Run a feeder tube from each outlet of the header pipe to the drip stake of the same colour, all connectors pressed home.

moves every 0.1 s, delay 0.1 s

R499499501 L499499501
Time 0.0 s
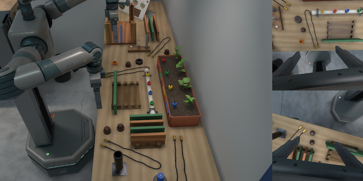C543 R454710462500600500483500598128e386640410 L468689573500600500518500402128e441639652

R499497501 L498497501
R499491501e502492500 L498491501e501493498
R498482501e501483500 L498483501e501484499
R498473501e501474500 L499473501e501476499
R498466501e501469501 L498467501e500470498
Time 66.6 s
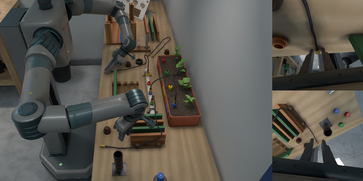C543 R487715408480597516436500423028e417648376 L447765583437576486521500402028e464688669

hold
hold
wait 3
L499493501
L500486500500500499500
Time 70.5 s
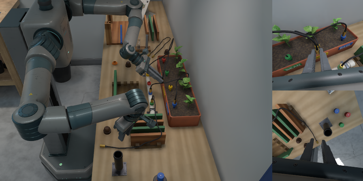C543 R487715408481597516436500423028e417649376 L540731518575565484479500402015e496660609

L519500496
L520499497
L519499497
L517499497
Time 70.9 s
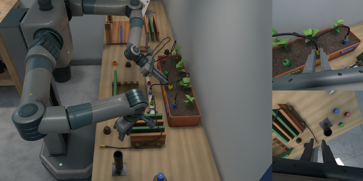C543 R487715408480597516436500423028e417649376 L547731516574565484479500402015e496660608

L513499498
L510499499
hold
L503498500
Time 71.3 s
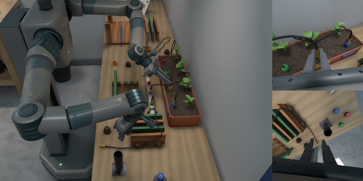C543 R487715408480597516436500423028e417649376 L551731516574565484479500402015e496660607

hold
hold
L499499501
hold
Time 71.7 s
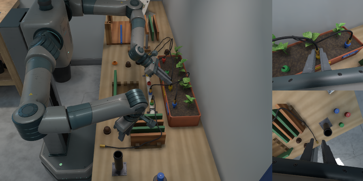C543 R487715408480597516436500423028e417649376 L551731515574565484479500402015e496660607

hold
hold
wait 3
L500499501499500498500
L500500501499500497500
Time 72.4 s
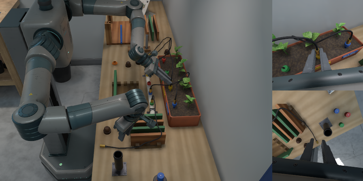C543 R487715408480597516436500423028e417649376 L551731516575565484479500402015e496660607

L500502501499500496500
L500503500499500496500
L499506500
L499508500500500498500
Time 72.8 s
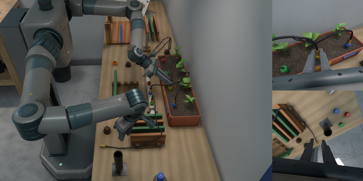C543 R487715408480597516436500423028e417649376 L551732516577562483479500402015e496662607

L499509501
L498510501
L498512501
L498513501
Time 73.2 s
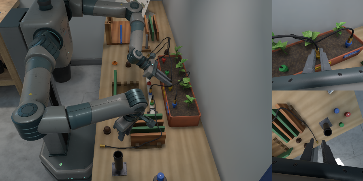C543 R487715408481597516436500423028e417649376 L551734516578560483479500402015e496665607

L498514501
L498514501
hold
hold
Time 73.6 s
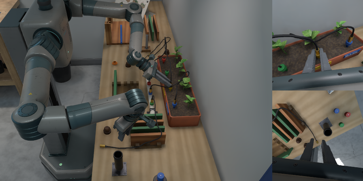C543 R487715408481597516436500423028e418649376 L551735516579559483479500402015e495666607

hold
hold
R500499501
hold
